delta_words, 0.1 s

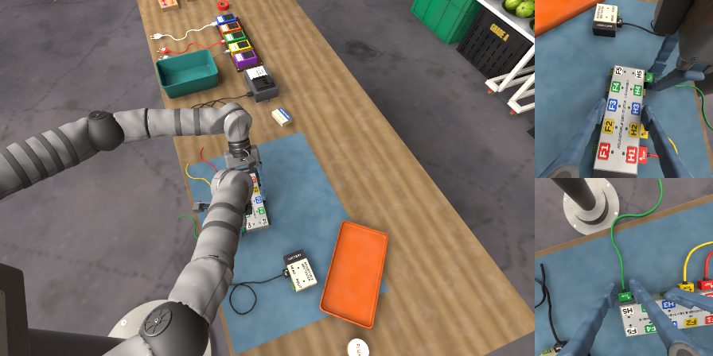R -109 851 328, -7 100 -1, -22 0 97, 23. L -70 840 427, 14 83 -54, -97 0 -25, 69. Camera 871, -2 86 51, 100 2 0

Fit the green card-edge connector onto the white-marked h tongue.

R right 11 away 2 tipaway 0 close 23 L left 2 down 4 near 1 cw 1 close 10
